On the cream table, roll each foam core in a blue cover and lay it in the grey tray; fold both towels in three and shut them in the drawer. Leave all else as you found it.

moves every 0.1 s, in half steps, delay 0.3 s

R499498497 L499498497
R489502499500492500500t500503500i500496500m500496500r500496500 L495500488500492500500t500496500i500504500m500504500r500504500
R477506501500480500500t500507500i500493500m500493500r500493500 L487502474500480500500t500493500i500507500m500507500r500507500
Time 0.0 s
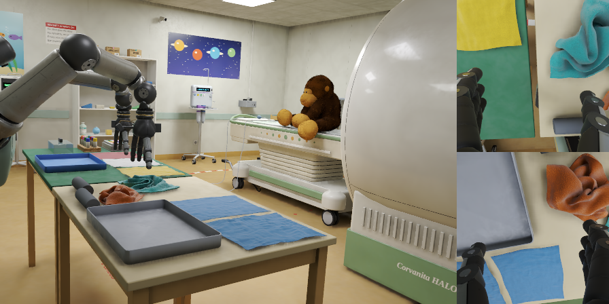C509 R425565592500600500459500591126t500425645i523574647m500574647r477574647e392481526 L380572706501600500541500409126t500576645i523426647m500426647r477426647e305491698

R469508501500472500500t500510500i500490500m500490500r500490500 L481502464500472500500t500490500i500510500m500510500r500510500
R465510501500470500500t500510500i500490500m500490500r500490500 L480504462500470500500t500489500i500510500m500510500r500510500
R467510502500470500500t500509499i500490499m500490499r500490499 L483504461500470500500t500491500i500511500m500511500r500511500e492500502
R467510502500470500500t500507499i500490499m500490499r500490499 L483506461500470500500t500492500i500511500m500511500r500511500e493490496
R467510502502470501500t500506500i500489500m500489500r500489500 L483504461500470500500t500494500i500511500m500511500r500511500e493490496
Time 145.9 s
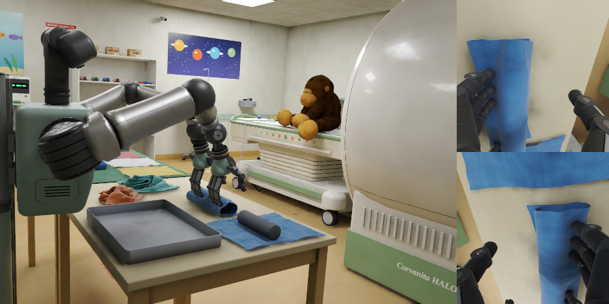C509 R504592599528595517419533451100t500441645i523558647m500559647r477558647e473506516 L485592630528595517581467549100t500559645i523442647m500442646r477441646e399507646

R512484507511500485500 L512484507511500485500
R512486507511500485500 L513484505509500484500r500501501
R513486505509500484500 L515486506509500484500
R514486508511500485500 L514486508511500485500
R514486508511500485500 L512488507511500485500r500501500
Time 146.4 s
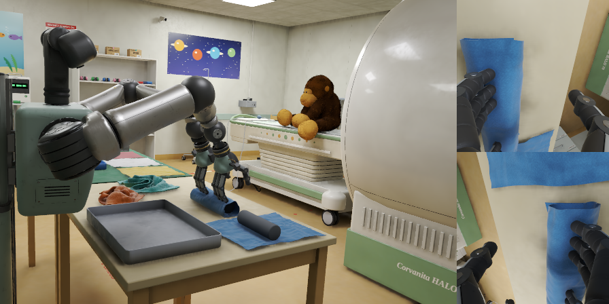C509 R508588602537590523423544453100t500441645i523558647m500559647r477558647e473505515 L489588633537590523577457547100t500559645i523442647m500442646r477441646e398506646

R515488506509500484500 L515490506511500485500
R510488506511500484500 L510490506510500483500
R507488504513500480500 L509490505512500479500e491502504
R506490501514500478500e498492495 L507492504514500478500
R506492501513500480500 L506494501513500480500
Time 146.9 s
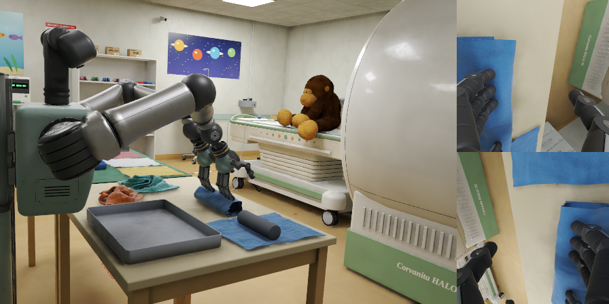C509 R512585605550581530431558457100t500441645i523558647m500558647r477558647e473503513 L493585635549582530570442542100t500559645i523442647m500442646r477443647e396506647

R504494500507500488500 L503496499510500487500
R503496499503500495500 Lm500500501r500498500
L498500499501500498500
hold
Lr500497499
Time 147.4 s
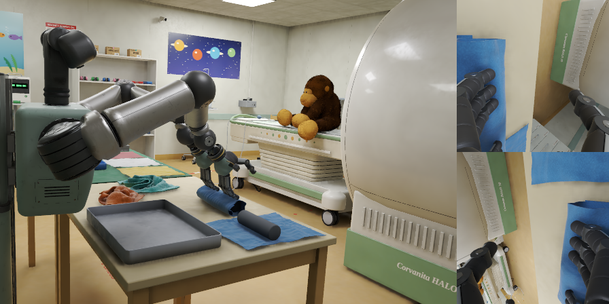C509 R514583606561570538441572464100t500441645i523558647m500558647r477558647e473501512 L495583636561570537560428536099t500559645i523442647m500442646r477444647e394507649

Rt500498500i500501500m500501500r500501500 L499500497
R503486499499500502500t500495500i500505500m500504500r500504500
R506474501t500494500i500506500m500506500r500506500 Lm500498499r500497499
R506474501499500502500 Lr500496499
R501482498498500503500
R490494494494500510500 Lm500498500
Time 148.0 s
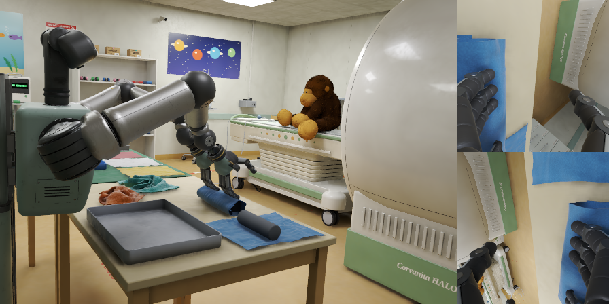C509 R515582606561570538441572464103t500439645i523559647m500559647r477559647e473501512 L495583636561570537559428536098t500559645i523442647m500443647r477443647e393507649

R482500488489500519500 Lm500498500
R474508481485500523500 Lr500496500
R469514478485500523500
R471522482485500523500 Lm500498500
R478530486486500522500
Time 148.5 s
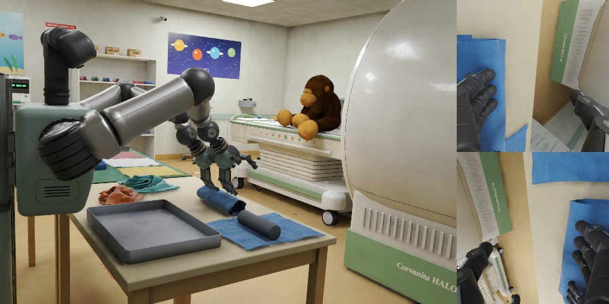C509 R513579605555576534435565460112t500435645i523564647m500564647r477564647e472500511 L495583636561570537559428536099t500559645i523442647m500442647r477442646e393507649

R484536489487500523500 Lm500498500
R487540490488500521500
R494538494489500515500
R497532496493500512500
R499530497495500509500
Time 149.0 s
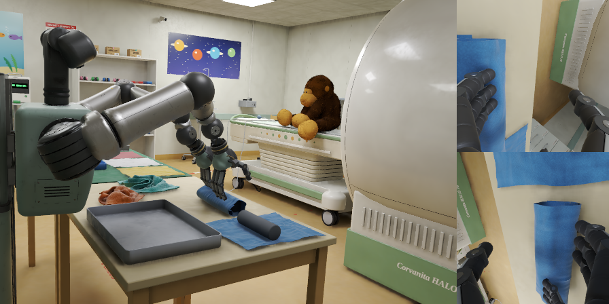C509 R506586601537590523423543453112t500434645i523564647m500564647r477564647e472503514 L495583636561570537559428536099t500559645i523442647m500442647r477442647e393507649

R501526498496500507500
R500526500497500505500
R504522500497500505500 Lm500498499
R506520501497500505500
R507516504497500505500
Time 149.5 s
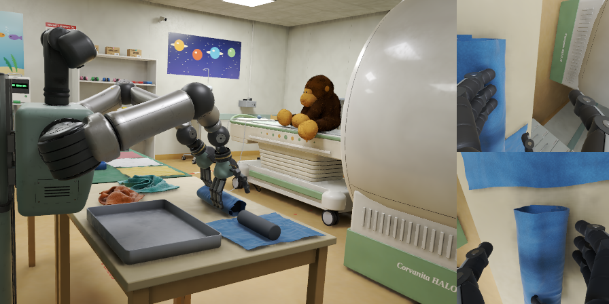C509 R506596600526595516419531450112t500434645i523564647m500564647r477564647e472509518 L495583636561570537559428536099t500559645i523442647m500442647r477442647e393507649

R503508502
Lm500498500
hold
Lr500496500
Rt500503500i500499500m500499500r500498500
